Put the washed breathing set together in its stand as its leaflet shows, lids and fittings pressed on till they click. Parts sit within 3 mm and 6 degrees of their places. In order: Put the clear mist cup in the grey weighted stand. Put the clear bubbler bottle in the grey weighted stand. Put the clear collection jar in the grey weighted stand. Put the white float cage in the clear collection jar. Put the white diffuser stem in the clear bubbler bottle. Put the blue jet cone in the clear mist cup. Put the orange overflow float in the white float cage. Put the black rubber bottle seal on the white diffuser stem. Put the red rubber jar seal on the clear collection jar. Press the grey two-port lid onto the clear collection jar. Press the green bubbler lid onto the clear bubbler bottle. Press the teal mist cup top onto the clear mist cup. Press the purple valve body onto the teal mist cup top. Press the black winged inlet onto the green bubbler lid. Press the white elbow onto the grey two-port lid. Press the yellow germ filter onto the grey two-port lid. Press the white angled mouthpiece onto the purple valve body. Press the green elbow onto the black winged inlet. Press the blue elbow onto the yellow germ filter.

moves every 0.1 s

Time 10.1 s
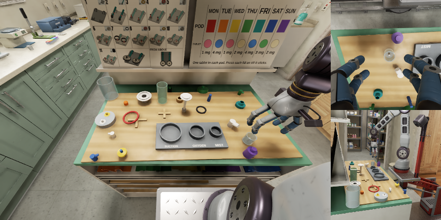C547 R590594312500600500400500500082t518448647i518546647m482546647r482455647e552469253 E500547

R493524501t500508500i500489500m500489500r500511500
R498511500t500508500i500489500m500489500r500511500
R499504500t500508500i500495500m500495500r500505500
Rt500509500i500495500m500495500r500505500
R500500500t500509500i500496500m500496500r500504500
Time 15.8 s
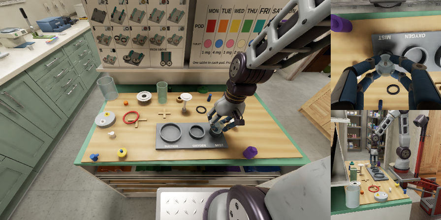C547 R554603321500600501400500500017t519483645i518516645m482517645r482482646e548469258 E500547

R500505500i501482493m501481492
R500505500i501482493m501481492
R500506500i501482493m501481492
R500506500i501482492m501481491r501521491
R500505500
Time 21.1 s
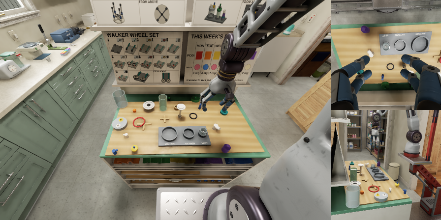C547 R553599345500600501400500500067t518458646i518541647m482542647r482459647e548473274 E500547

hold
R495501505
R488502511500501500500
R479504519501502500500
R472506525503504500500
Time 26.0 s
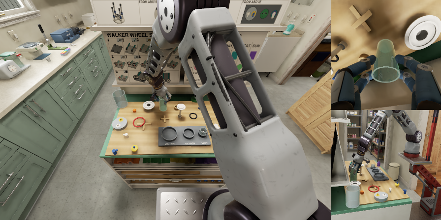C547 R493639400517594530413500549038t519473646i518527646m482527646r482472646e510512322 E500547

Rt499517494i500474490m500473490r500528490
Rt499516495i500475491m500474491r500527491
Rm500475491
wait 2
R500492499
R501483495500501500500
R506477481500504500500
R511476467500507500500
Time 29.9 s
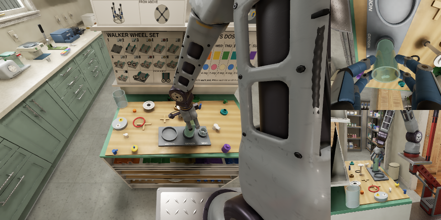C547 R532631345530595509474499596039t518473646i518527646m482528646r482471646e526487301 E500547

R500505500t500517495i501474490m501473490r501528490
R500505500
R500505500
R500505500
R500505500t499516495i501475491m501474491r501527491
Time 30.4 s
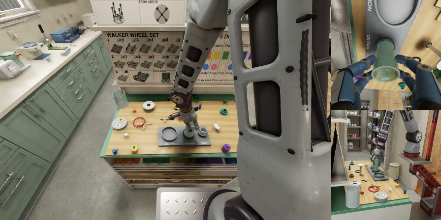C547 R532635345530595509473499596039t519473646i518527646m482527646r482471646e526489303 E500547

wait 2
Rt500512497i501481494m501480494r501521494
R500500500t500504499i500493499m500493499r500507499
Rt500499500i500501500m500500501r500500501
Rm500501500r500499500
hold
Rt500499500i500500499m500500499
Rt500497500i500502500m500502500r500498500
R500499500t500492500i500508500m500508500r500494500
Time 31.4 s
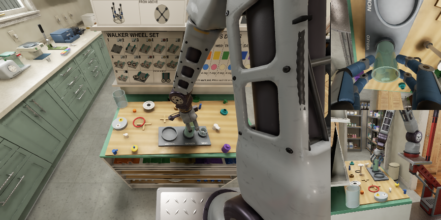C547 R532635345530595509474499596044t519469646i518530646m482530646r482469646e525489303 E500547

R500492500t500489501i500513501m500513500r500489500
R498484500t500488501i500513501m500513500r500488500
R490475504500498500500t500489500i500512500m500511500r500488500
R478470509500495498500t500489500i500511500m500510500r500489500
R463475515501492496500t499489500i500511500m500511500r500489500
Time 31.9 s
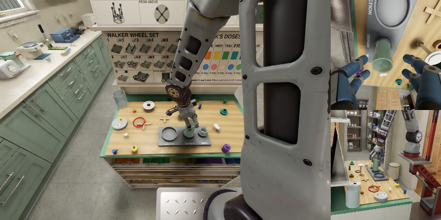C547 R528625346531595510470499595078t519452647i518547647m482546647r482453647e525484296 E500547

R452484520502489495500t499489500i500511500m500512500r500489500
R446492522502487495500i500508500
R445495521503485495500
R445498522503485494500
R445499522503485494500
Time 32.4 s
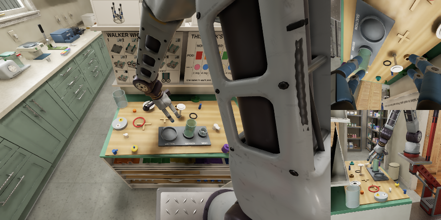C547 R500620357536590522448500586100t518442647i518558647m482558647r482442647e510489295 E500547

R445501523504485495500
R446502523505485496500
R446503523505485496500
R446504523505485495500
R446505523505485496500
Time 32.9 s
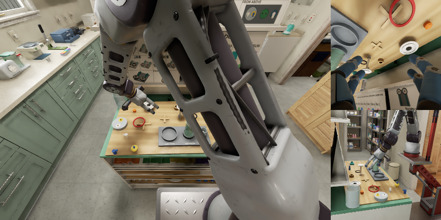C547 R470621370536585539427500568100t518442647i518558647m482558647r482442647e493500298 E500547

R447506524505485496500
R447506525506485497500
R447508525506485497500
R448509525506485497500
R448510526506485497500
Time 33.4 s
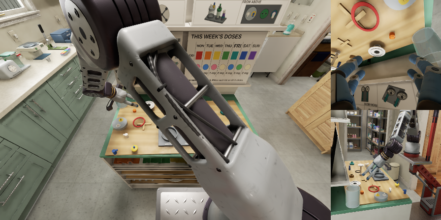C547 R441624383529578556411500546100t518442647i518558647m482558647r482442647e479515301 E500547

R450511528506485498500
R451513529506486499500
R457516529505489499500
R465517528504493500500
R478515523502496500500
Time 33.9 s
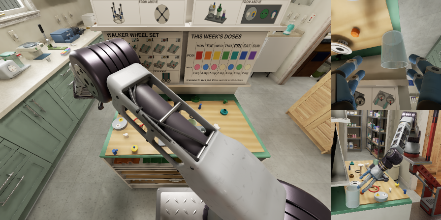C547 R417631398519572567404501527100t518442647i518558647m482558647r482442647e468537306 E500547

R490512517
R497507509501499501500
R500503504
hold
hold
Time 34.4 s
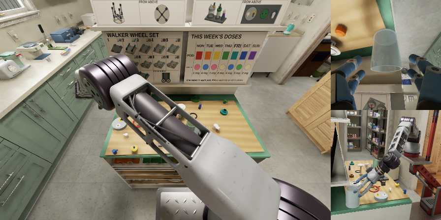C547 R414634403518571568403500525100t518442647i518558647m482558647r482442647e467544308 E500547

R501503503
R501507506
R502512510
R502513513
R503513512
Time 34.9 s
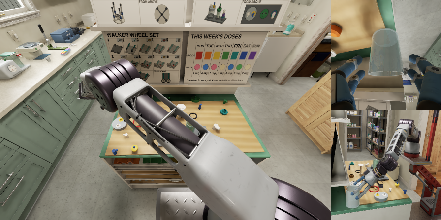C547 R415639407518571568403500525100t518442647i518558647m482558647r482442647e467549310 E500547

R503509509
R502507507
R501505506
hold
hold
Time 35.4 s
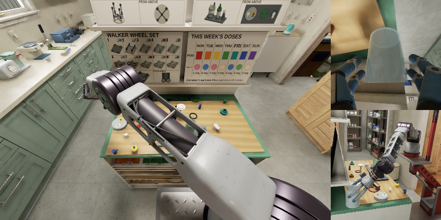C547 R416642410518571568403500525100t518442647i518558647m482558647r482442647e468554312 E500547

R500500500
hold
Rt500503500i500499500m500498500r500501500
R500500499t500507500i500496500m500495500r500505500
Rt500510500i500492500m500492500r500508500
R500500499t500510500i500490500m500490500r500511500
Rt500507500i500490500m500495500r500510500
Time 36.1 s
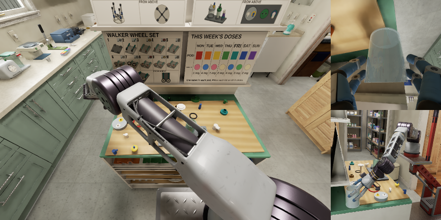C547 R416642410518571568403500525084t518451647i518551647m482551647r482450647e468553312 E500547

Rt500505500i500496500m500495500r500505500
Ri500496500m500495500r500503500
Rt500501500i500487499m500487499r500512499
Rt500511499i500474496m500474497r500526496
R500500499t500520498i500465493m500465493r500537492
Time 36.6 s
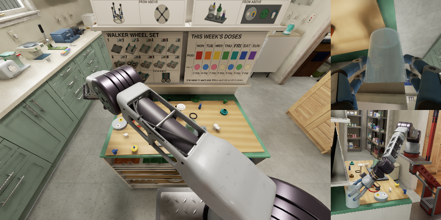C547 R416642410518571568403500525075t518454647i518544646m482544646r482454647e468553312 E500547

R500495494i500467494m500468494
R501488487t500517498i500472495m500472495r500533494
R505480477500501500500t500512499i500477497m500477497r500528496
R513476468500503500500t500509500i500481498m500481498r500524497
R523475461500506500500t500507500i500484499m500484499r500521498
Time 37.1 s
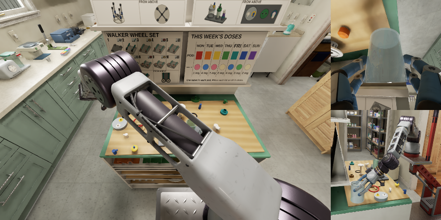C547 R419635401519571568404499527074t518454647i518544646m482544646r482455646e468540307 E500547

R532478459500508500500i500485499m500485499r500520498
R540483460499509499500t500509500i500483499m500483499r500522498
R544486462499510499500t500511500i500480498m500480498r500525497
R546489464499510500500t500512499i500478497m500479497r500526496
R548492465500510500500m500478497
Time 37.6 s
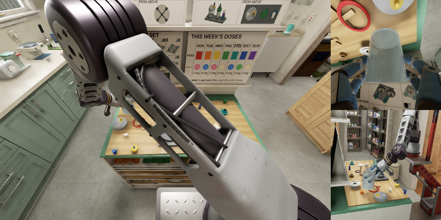C547 R440626380529571565409499541074t518454647i518544647m482544646r482455647e476516298 E500547

R549494467500510499500
R549495468499510499500m500479498r500525497
R550497468499510500500t500510499i500480497m500481498r500523497
R551499469500510500500t500509500i500481498r500522498
R552500470500510499500i500482499m500483499
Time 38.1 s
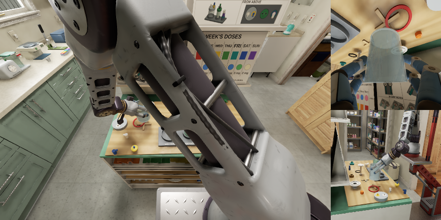C547 R466624363539571559417499556074t518454647i518544647m482544646r482455646e485503292 E500547

R552501471499510499500t500508500r500521498
R552503471499510499500t500510499i500480498m500481498r500524497
R551505473500509500500t500512499i500477497m500477497r500527496
R547506475500507500500t500514499i500476496m500476497r500529496
R542507478499506499500t500513499r500528496
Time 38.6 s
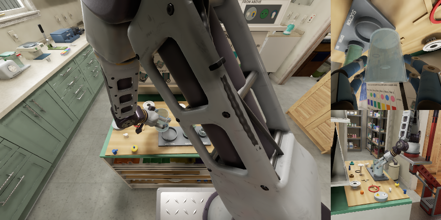C547 R494627348547571552427499568074t518455647i518544647m482544647r482455647e492495290 E500547

R531509484t500512499i500477496m500478497r500526496
R519509490t500511499i500479497m500479497r500525496
R509506495
Rt500510500i500480498m500481498r500524497
Rr500523497
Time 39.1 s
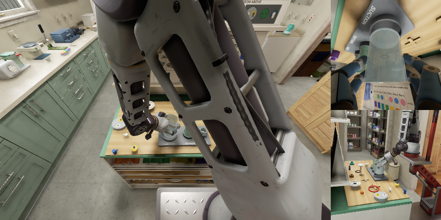C547 R503630343550571550429500570074t518454647i518544647m482544647r482455647e493496292 E500547

Ri500481497
Rt500512499i500478497m500479497r500526496
R499502500500500501500t500513499i500477497m500478497r500527496
R498504501499500501500m500477497
R498505501499500501500t500512499m500478497
R498505500499500502500i500478497r500526496
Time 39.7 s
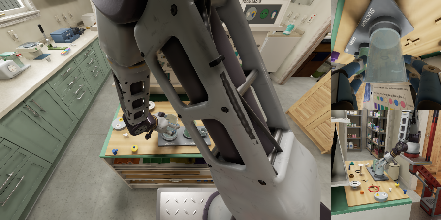C547 R503632343549572550429500570074t518454647i518544647m482544647r482455647e493496293 E500547

R499504500
R500504500t500511499i500479497m500479498r500525497
R499505500
R499505500
R500505500
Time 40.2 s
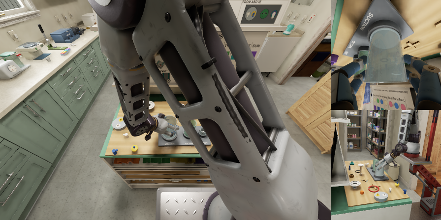C547 R502634343548573549429499570074t518454647i518544647m482544647r482455647e492498294 E500547

R500505499
R500505500
R500504500t500510499i500480497m500480498r500524497
R500504500
R500505499
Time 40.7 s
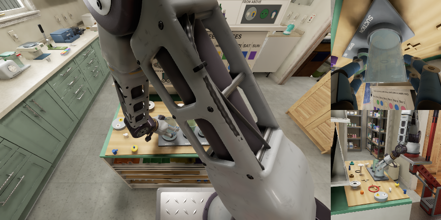C547 R502637343548573549429499570074t518454647i518544647m482544647r482455647e490500295 E500547

R500505500m500481498
R500505500i500481498r500523497
Rt500509500m500482498
Ri500482498r500522497
hold
Rt500510500i500480498m500481498r500524497
Rt500508500i500484499m500485499r500519499
Rt500503500i500495500m500495500r500507500
Rt500499500i500501500m500501500r500499500
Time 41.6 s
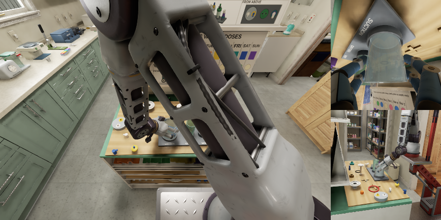C547 R502639343548573549429499570075t518454647i518545647m482545647r482454647e489502296 E500547

R500499500
Rt500499500i500501500m500501500
Rt500499500r500499500
Rt500497500i500503500m500503500r500497500
Rt500494500i500507500m500508500r500493500
R500499500t500491500i500510500m500510500r500491500
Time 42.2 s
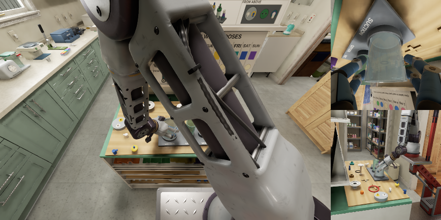C547 R502639343548573549429499570083t518449647i518549647m482549647r482450647e489501296 E500547

R500493500i500509500m500508500
R500483501499499500500m500505500
R500470501498497502500
R498460504496496504500
R490461518494493505500
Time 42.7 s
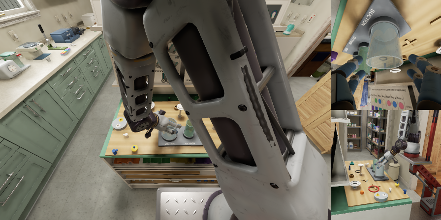C547 R502627344544576549426499568099t518443647i518557647m482557647r482443647e499491290 E500547

R480470535492490507500
R474484545490489507500
R471495549490488507500
R470504552490488507500
R472508551490488506500
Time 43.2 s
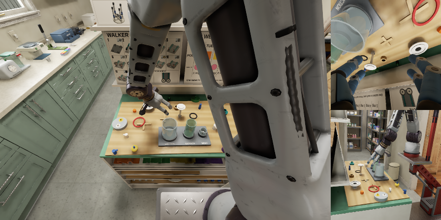C547 R488619367525588541414500552099t518443647i518557647m482557647r482443647e507489295 E500547

R472513551490488506500
R473516550490488506500
R474520550490488505500
R476524548490488504500
R480528541491490504500
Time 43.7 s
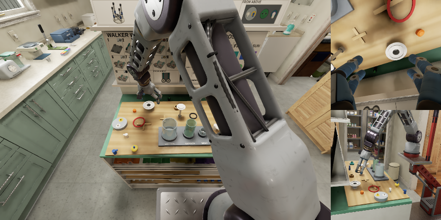C547 R473629393509596526405500533099t518443647i518557647m482557647r482443647e504507314 E500547

R485530533493493503500
R490526522496496501500
R496519512499498501500
R499509504
hold
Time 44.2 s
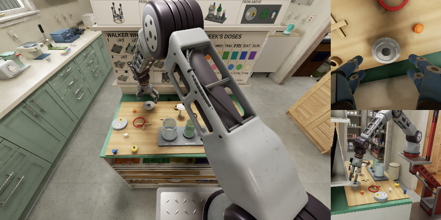C547 R469640403505598520403500526099t518443647i518557647m482557647r482443647e502522325 E500547

hold
hold
R500505501
R500510502
R501516503
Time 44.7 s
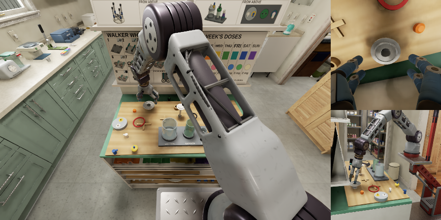C547 R468641403505598520403499526099t518443647i518557647m482557647r482443647e501523325 E500547

R501518503
R501518503
R500514503
R500510502
R501508501
